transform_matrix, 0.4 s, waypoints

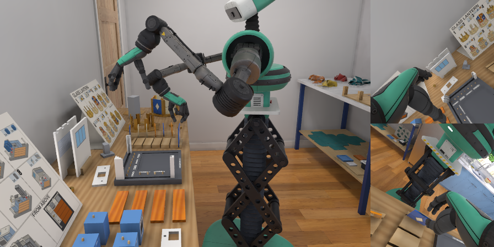R 319 123 128, 0 1 -100, -99 -17 0, 17, tips 15 30 124, 24 63 125, 6 62 126, -10 40 66, -21 39 60. L 398 447 337, -1 0 -100, -99 -14 1, 96, tips 15 12 123, 21 -106 124, 4 -106 125, -13 -107 122, -28 -104 102. Base. Camera -20 1393 513, 23 -93 -30, -97 -23 -2
right matrix: 0.169 -0.986 0.002 0.319 -0.986 -0.169 0.008 0.123 -0.008 -0.003 -1.000 0.128; gripper: 0.017; thumb: 0.015 0.030 0.124; index: 0.024 0.063 0.125; middle: 0.006 0.062 0.126; ring: -0.010 0.040 0.066; little: -0.021 0.039 0.060
left matrix: 0.138 -0.990 -0.011 0.398 -0.990 -0.138 0.004 0.447 -0.006 0.010 -1.000 0.337; gripper: 0.096; thumb: 0.015 0.012 0.123; index: 0.021 -0.106 0.124; middle: 0.004 -0.106 0.125; ring: -0.013 -0.107 0.122; little: -0.028 -0.104 0.102
base: 0.000 0.000 0.000

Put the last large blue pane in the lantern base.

right matrix: 0.168 -0.986 0.001 0.318 -0.986 -0.168 0.008 0.122 -0.008 -0.003 -1.000 0.089; thumb: 0.015 0.031 0.124; index: 0.024 0.062 0.125; little: -0.020 0.039 0.059
